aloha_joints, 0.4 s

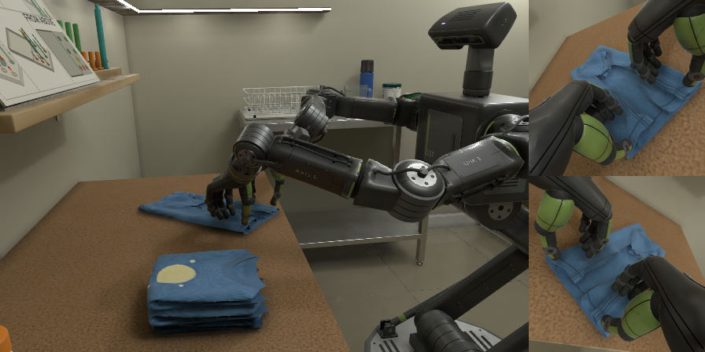R joints 98 10 -93 85 -123 82 -86, 573 32 839, 9 10 -99, 97 -23 6, 37, tips 15 21 124, 21 73 125, 4 73 125, -12 74 122, -27 75 109. L joints 79 21 -53 51 88 -77 -32, 641 112 836, -7 -12 -99, -54 84 -7, 37, tips 15 -21 124, 21 -73 125, 3 -73 125, -12 -73 122, -28 -75 110. Torso joints 231. Base. Camera 687 977 1187, -12 -95 -29, -99 13 -2
[1.380, 0.370, -0.934, 0.888, 1.543, -1.338, -0.564, 0.39, 0.015, -0.021, 0.124, 0.021, -0.073, 0.125, 0.003, -0.073, 0.125, -0.012, -0.073, 0.122, -0.028, -0.075, 0.110, 1.705, 0.179, -1.631, 1.492, -2.150, 1.438, -1.502, 0.39, 0.015, 0.021, 0.124, 0.021, 0.073, 0.125, 0.004, 0.073, 0.125, -0.012, 0.074, 0.122, -0.027, 0.075, 0.109, 0.231, 0.000, 0.000, 0.000]

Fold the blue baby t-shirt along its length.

[1.362, 0.367, -0.943, 0.896, 1.530, -1.332, -0.556, 0.39, 0.015, -0.021, 0.124, 0.021, -0.073, 0.125, 0.004, -0.073, 0.125, -0.012, -0.073, 0.122, -0.028, -0.075, 0.110, 1.682, 0.193, -1.638, 1.512, -2.159, 1.424, -1.483, 0.38, 0.015, 0.021, 0.124, 0.021, 0.073, 0.125, 0.004, 0.073, 0.125, -0.012, 0.074, 0.122, -0.027, 0.075, 0.109, 0.231, 0.000, 0.000, 0.000]
